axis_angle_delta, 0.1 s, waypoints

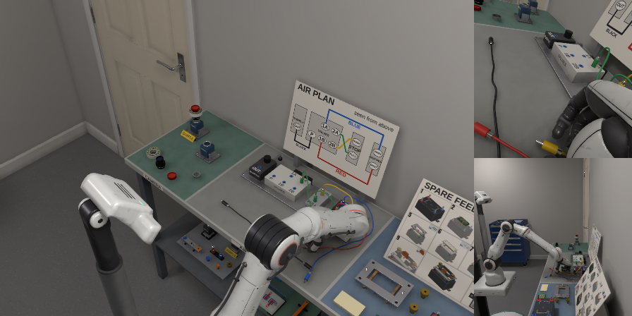R 617 115 0, -21 17 -96, 66 75 -1, 13, tips 24 42 154, 25 91 157, 9 62 105, -14 57 94, -31 55 84. Base. Camera -298 -419 1307, 55 51 -66, 67 -74 -1

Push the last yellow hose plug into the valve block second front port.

position: 0.3 0.1 -0.5; rotation: -0.53 -0.30 0.79 0.5; gripper: 1.3; thumb: 0.0 0.0 0.1; index: 0.0 0.0 0.0; middle: 0.0 0.0 -0.1; ring: 0.0 0.0 0.0; little: 0.0 0.1 0.0
base: 0.0 0.0 0.0
